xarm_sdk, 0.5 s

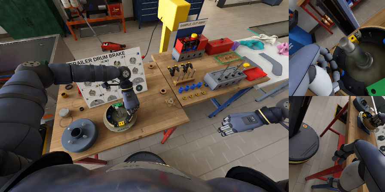R 287 -379 986, 1 0 -100, -18 98 0, 36, tips 15 21 124, 24 72 126, 6 72 125, -10 40 66, -21 39 59. L 391 108 934, 1 -1 -100, 93 37 0, 0, tips 17 -37 102, 19 -57 103, 6 -43 71, -10 -40 63, -21 -39 56. Base. Head 4 56. Camera 116 5 1501, 56 4 -83, 7 -100 0
right.set_servo_cartesian([286.9, -379.0, 986.2, -179.7, 0.4, -169.7])
right.set_gripper_position(319)
right.move_thumb(15.2, 20.8, 124.4)
right.move_index(24.0, 71.7, 125.6)
right.move_middle(6.1, 71.8, 125.3)
right.move_ring(-9.8, 40.4, 66.3)
right.move_little(-21.0, 39.2, 59.4)
left.set_servo_cartesian([390.8, 108.4, 934.0, 179.7, 0.5, 111.8])
left.set_gripper_position(0)
left.move_thumb(17.5, -36.6, 101.9)
left.move_index(19.5, -56.6, 102.8)
left.move_middle(6.3, -43.5, 71.0)
left.move_ring(-9.7, -39.8, 63.1)
left.move_little(-21.1, -39.1, 56.4)
base.move(0.0, 0.0, 0.0)
head.move(4.1, 56.1)

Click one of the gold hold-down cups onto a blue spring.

right.set_servo_cartesian([289.8, -379.1, 985.8, -179.8, 0.2, -169.7])
right.set_gripper_position(321)
right.move_thumb(14.5, 21.2, 124.4)
right.move_index(24.0, 71.8, 125.6)
right.move_middle(6.1, 71.9, 125.3)
right.move_ring(-9.8, 40.2, 65.6)
right.move_little(-21.6, 39.2, 59.5)
left.set_servo_cartesian([389.4, 109.3, 939.2, 180.1, 0.1, 111.7])
left.set_gripper_position(50)
left.move_thumb(17.5, -29.5, 107.0)
left.move_index(17.4, -63.0, 108.1)
left.move_middle(6.5, -43.5, 71.0)
left.move_ring(-9.7, -40.0, 62.6)
left.move_little(-20.9, -40.1, 57.2)
